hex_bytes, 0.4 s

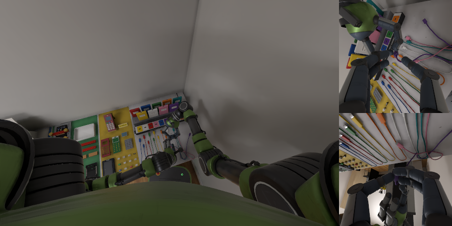R 6 835 251, -12 74 -66, 99 12 -5, 2, tips 0 -10 130, 12 5 130, -12 12 131. L 8 794 205, 4 63 78, 51 65 -56, 26, tips 0 22 145, 12 -21 146, -12 -21 146. Base. Head 3 62. Camera 953, 0 88 47, 100 0 0

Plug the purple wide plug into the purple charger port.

800800800800800800FEC8008017FF8008008008007F47F77CB8168649178D96D4CAA800800800800800800800800800800800800800800
